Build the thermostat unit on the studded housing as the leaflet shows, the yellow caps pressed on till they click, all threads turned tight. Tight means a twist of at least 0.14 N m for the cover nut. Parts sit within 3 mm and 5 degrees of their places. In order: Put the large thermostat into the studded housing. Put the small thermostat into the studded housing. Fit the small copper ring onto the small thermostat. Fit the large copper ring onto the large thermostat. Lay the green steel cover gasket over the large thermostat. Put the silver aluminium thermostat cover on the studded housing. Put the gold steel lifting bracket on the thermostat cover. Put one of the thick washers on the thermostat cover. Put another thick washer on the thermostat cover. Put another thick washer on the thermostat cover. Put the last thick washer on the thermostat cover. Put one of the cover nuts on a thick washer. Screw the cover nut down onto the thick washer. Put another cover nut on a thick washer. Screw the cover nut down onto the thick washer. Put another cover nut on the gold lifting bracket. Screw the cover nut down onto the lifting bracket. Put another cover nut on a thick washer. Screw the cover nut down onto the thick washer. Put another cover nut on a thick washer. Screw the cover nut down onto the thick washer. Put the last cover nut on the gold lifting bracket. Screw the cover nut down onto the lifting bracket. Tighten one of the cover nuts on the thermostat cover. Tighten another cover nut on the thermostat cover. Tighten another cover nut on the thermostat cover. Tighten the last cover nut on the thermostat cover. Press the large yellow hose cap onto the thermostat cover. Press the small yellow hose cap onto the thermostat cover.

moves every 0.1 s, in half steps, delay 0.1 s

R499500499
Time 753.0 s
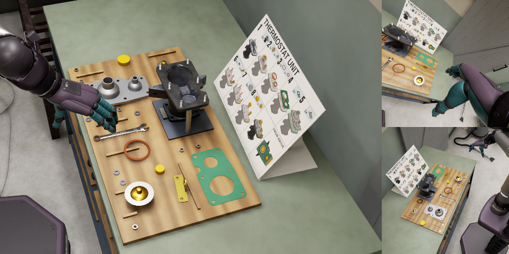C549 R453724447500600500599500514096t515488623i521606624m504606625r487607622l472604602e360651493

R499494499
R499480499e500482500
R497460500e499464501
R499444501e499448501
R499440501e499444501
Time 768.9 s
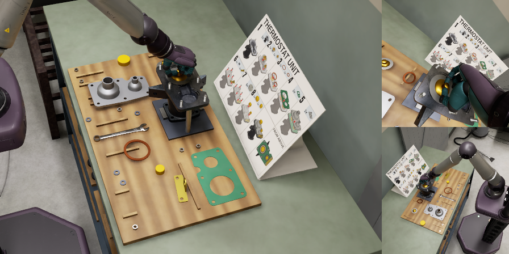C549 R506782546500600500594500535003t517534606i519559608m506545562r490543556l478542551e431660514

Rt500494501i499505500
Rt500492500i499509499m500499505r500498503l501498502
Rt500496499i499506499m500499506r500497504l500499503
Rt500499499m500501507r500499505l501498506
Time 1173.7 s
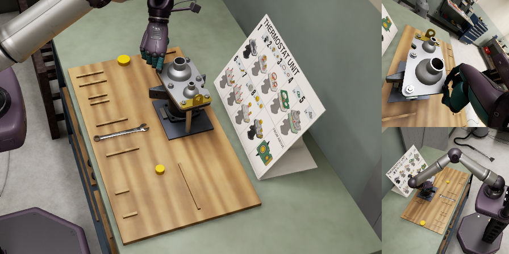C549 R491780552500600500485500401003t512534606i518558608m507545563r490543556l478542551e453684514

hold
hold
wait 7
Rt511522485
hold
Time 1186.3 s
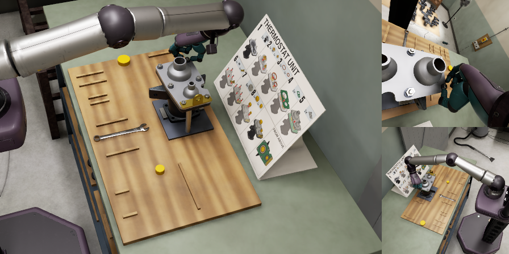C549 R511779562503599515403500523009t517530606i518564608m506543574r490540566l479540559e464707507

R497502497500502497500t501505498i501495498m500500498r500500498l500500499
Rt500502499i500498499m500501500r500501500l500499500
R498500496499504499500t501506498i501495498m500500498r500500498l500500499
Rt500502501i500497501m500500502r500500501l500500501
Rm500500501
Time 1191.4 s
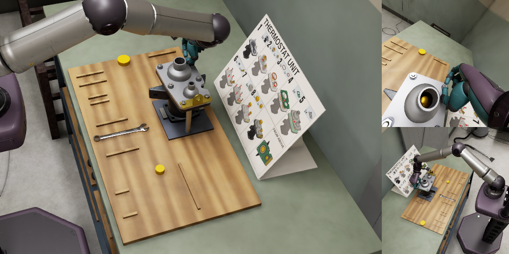C549 R511779561487599496477500597002t517535606i519559608m506545562r490542556l478542551e461688496

hold
R499500499501498499500t503515491i502486491
R499500499501494499500t501505498i501496498
R497500497501492499500t499499500i499501500
R497500497501490499500t499496501i497504500
R499500499501482496500t500495501i499505500
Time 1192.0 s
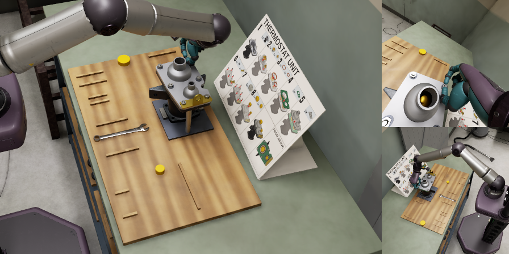C549 R511779561488599497475500597002t518535606i520558608m506545562r490542556l478542551e461688496

R499498499503472491500i499504500
R496498499505452489500t500498499i499503500m500499505r500498503l500499503
R496498499508436486500t500499499m500499506r500498506
R496498499511422483500m500500506r500500505l501498506
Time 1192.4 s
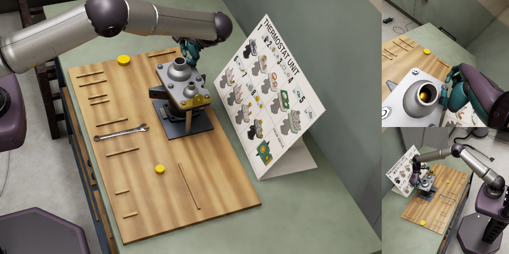C549 R511779561493600497457500590009t517531607i518564608m506544565r490541558l478541553e462692498

R496498499514418483500m500500506r500500503
R496498496515416484500m500500505r500500502l500500503
R496498496517418485500m500499505r500500502l500500502
R496498496518418490500r500500502l500500502
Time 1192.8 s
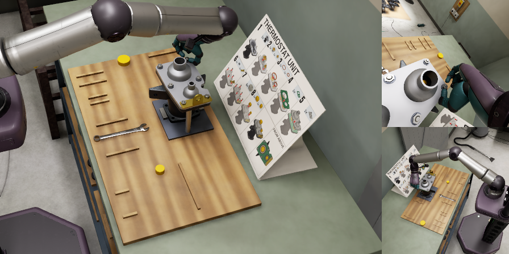C549 R511779561503600504421500561009t517530606i518564608m506544572r490540563l478540557e464699502

R497498497518422492500r500500502
R497500497513444495500r500500502
hold
R497498497501488499500
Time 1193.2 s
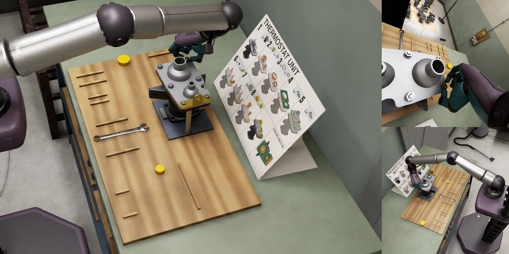C549 R511779562504599515403500525009t517530606i518564608m506543574r490540565l478539559e464705506

hold
hold
hold
R499500499500504500500t500501500i500499500
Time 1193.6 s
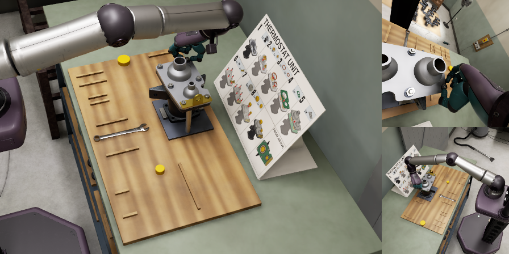C549 R511779562504599515402501522009t517530606i518564608m506543574r490541566l478539559e464706507

R499502499501504501500t500505498i500495498m500500498r500500499l501500499
R499502499501504501500t500502499i500498499m500501500r501500500l501500500
Rt501506498i501495498m500500498r500500498l501500498
R499498499500502500500t500502501i500497501m500500501r500500501l500500501
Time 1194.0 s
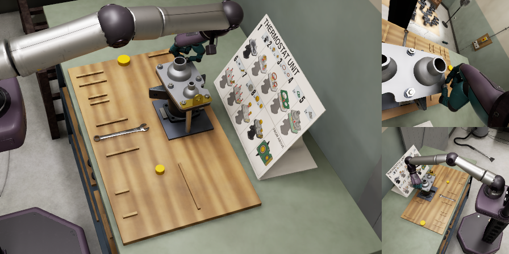C549 R511780562504599515403500524004t518533605i518561606m506544573r490541565l479539559e464706507

Rt500499502
R497498497499502501500t500496502i500500502
Rt500502499i500498499m500500499r500500499l500500499
R497500497500502500500t501505498i501496498m500500498r500500498
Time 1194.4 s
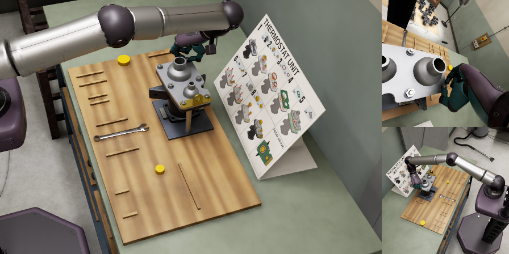C549 R511780562503599515403499525004t518532607i518559608m506543574r490541566l479539560e464706507

R499498499500502500500m500500497r500500497l500500498
Rt501505498i501496498l500500498
R497498497500502500500t500505498i500495498m500500498r500500498
R497498497499502499500t500506497i501494497l501500498
